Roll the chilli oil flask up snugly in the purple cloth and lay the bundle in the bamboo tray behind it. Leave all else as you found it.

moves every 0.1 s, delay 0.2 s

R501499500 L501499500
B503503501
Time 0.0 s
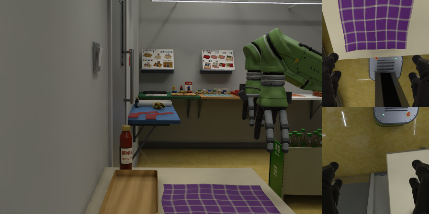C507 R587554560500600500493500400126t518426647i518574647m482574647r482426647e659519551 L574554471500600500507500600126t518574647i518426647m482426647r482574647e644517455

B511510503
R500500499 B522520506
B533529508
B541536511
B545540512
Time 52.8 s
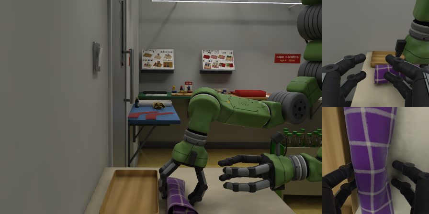C507 R512590466474597500597526503060t518462646i518538647m482538646r482462647e597534502 L539567440400509497497500600034t518525646i518475646m482475647r482525646e654536392

R509474509
R508482519
R507489531 L496501505
R507493542 L488503512
R508495550500500499500 L479504520
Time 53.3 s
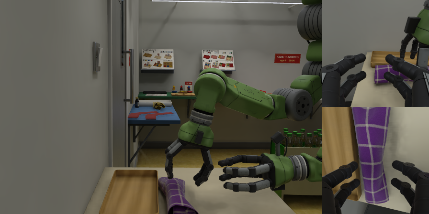C507 R516577470474597499597526503060t518462646i518538647m482538646r482462647e600532505 L539567440400509497497500600034t518525646i518475646m482475647r482525646e654536392

R508495552 L471506527
R508495551500500500500e517497516 L467507529e483510516
R508495550500500500500 L466507528
R507496544 L464507525
R506497534 L462507522
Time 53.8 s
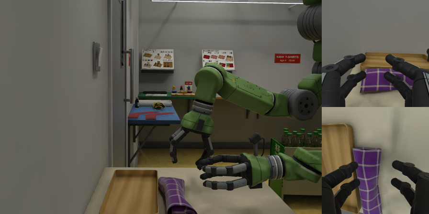C507 R520574495475597499597526503060t518462646i518538647m482538646r482462647e609533514 L527570451400508497497500600034t518525646i518475646m482475647r482525646e644542403

R504497521 L462507516
R502499508 L461507512
L461506509
L461506507
L466505506
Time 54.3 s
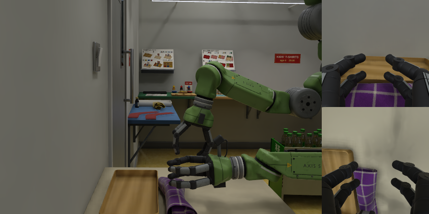C507 R523572510475597498597525503060t518462646i518538647m482538646r482462647e613532517 L506574462400508496496500600034t518525646i518475646m482475647r482525646e627547418

L474504505
L485502503
L495500501
L500499499
hold
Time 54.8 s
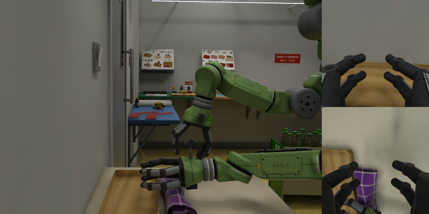C507 R523572510475597499597525503060t518462646i518538647m482538646r482462647e613532517 L490576465400508497496500600034t518525646i518475646m482475647r482525646e614547427

hold
hold
hold
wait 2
R501499499t500497500i500503500m500504500r500497500 L498506499
Rt500491500i500509500m500509500r500491500 L496511499
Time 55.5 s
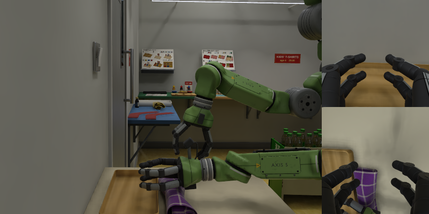C507 R523572510475597499597525503060t518462646i518538647m482538646r482462647e613532517 L490576465400509497497500600034t518525646i518475646m482475647r482525646e614547427

Rt500486500i500514500m500514500r500486500 L500510499
Rt500485500i500516500m500516500r500484500 L508506499
Rm500511500 L520502500
Rt500495500 L529501500
L533500501
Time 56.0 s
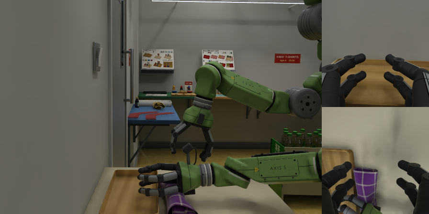C507 R523572510475597499597525503087t518448647i518551647m482551647r482449647e613532517 L490580465400509497497500600034t518525646i518475646m482475647r482525646e613547428

L534501500
L534501500r500501500
R500500500 L534502500r500501501
L533501500m500499499
L533501500
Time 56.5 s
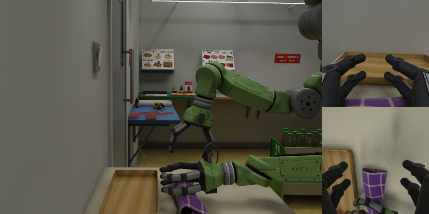C507 R523572510475597499597525503097t518443647i518557647m482556647r482443647e613532517 L505579465401509497497500600034t518525646i518475646m482475647r482525646e624548421

L534501500
L534501500m500499500r500499500
L531501500
L528502500m500499501
L523502500
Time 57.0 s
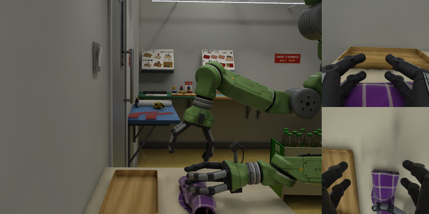C507 R523572510475597499597525503097t518443647i518557647m482556647r482443647e613532517 L522579466400509497497500600034t518525646i518475646m482475646r482526647e632547413

L517502499r500499499
L509503499
L504501499r500499499
L502495499
L501489499r500499500
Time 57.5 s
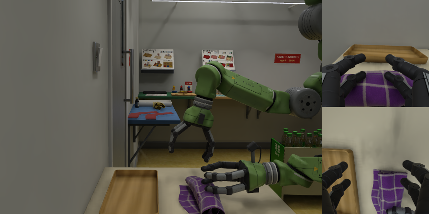C507 R523572510475597499597525503097t518443647i518557647m482556647r482443647e613532517 L532579466400508497497500600034t518525646i518475646m482475647r482525647e634546408

L500490500
L501496500
Lr500501500
hold
hold
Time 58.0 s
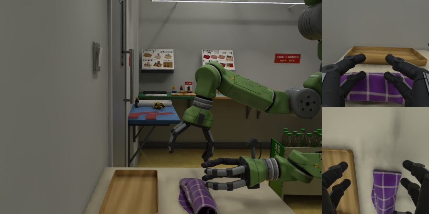C507 R523572510475597499597525503097t518443647i518557647m482556647r482443647e613532517 L532576466400509497497500600034t518525646i518475646m482475647r482524646e634545407

hold
hold
hold
L499499500
L490500499
L478500499
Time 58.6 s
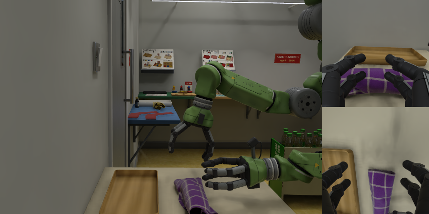C507 R523572510475597499597525503097t518443647i518557647m482556647r482443647e613532517 L532576466400509497497500600034t518525646i518475646m482475647r482525646e634545407

L466501499
L457501499500501500500
L453501498
L455501498
L462502499500500500500
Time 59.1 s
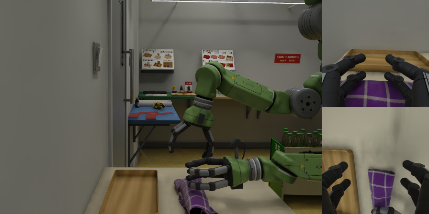C507 R523572510475597499597525503097t518443647i518557647m482556647r482443647e613532517 L519576466400508497497500600034t518525646i518475646m482475647r482525646e631547414

L471504499
L483508499
L495510499
L508508500
L517502501
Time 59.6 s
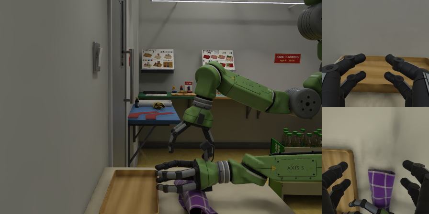C507 R523572510475597499597525503097t518443647i518557647m482556647r482443647e613532517 L500578465400508497497500600034t518525646i518475646m482475647r482525646e621548423

L523501500
L525500500
L526500500r500499500
L526501500
L526501500m500500499
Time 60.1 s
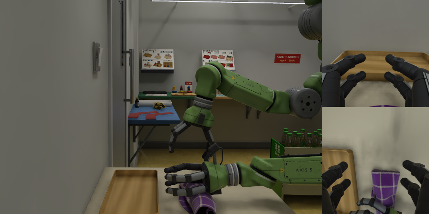C507 R523572510475597499597525503097t518443647i518557647m482556647r482443647e613532517 L508580466400509497497500600034t518525646i518475646m482475647r482525646e625548420

L526501500
L526502500m500501500r500500501
L526502500
L527502499
L526502499
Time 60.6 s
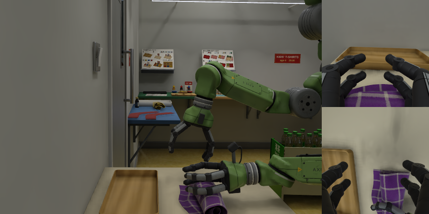C507 R523572510475597499597525503097t518443647i518557647m482556647r482443647e613532517 L521579466400509497497500600034t518525646i518475646m482475646r482525647e631547414

L525502500
L526501500m500499500
L526501500r500500499
L525501500
L522502500
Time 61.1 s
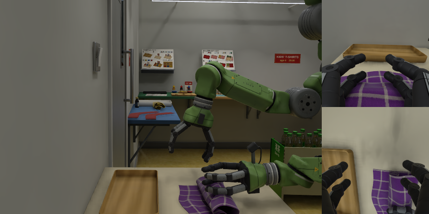C507 R523572510475597499597525503097t518443647i518557647m482556647r482443647e613532517 L534579467400509498498500600034t518525646i518475646m482475647r482525647e634546407

L519502499
L515502499
L512502499r500501500
L508502499
hold
